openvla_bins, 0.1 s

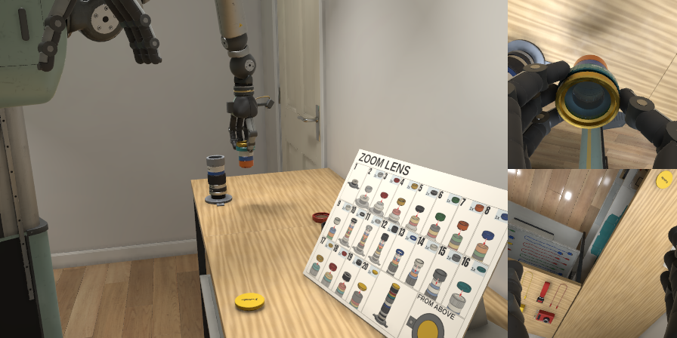R -214 -158 735, 4 97 24, 77 -19 61, 126, tips 0 -75 145, 23 74 147, 0 74 147, -23 74 147. L -23 -71 1567, 4 97 24, 39 21 -90, 49, tips 0 30 144, 23 -28 146, 0 -37 147, -23 -29 146. Base. Camera 1363, -5 -97 -24

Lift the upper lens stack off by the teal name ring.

128 128 128 128 128 128 255 128 128 128 128 128 128 128 128 128 128 128 128 129 143 132 128 128 128 69 128 128 128 128 128 128 128 128 128 128 128 128 128 128 128
